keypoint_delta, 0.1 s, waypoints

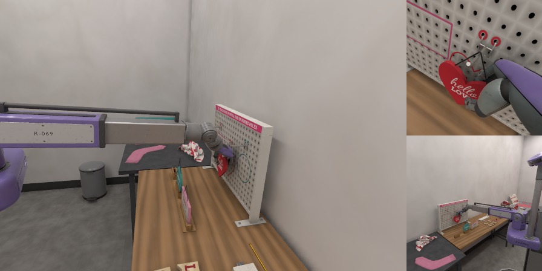R 108 398 891, -9 94 32, 93 -4 38, 23, tips 16 34 123, 22 73 123, 4 72 124, -13 68 119, -27 70 108. Base. Camera 567, 2 29 96, 100 -6 0

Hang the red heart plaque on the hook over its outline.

R502498501496501497504500501t500500500i500500500m500507500l500499500 B500501500
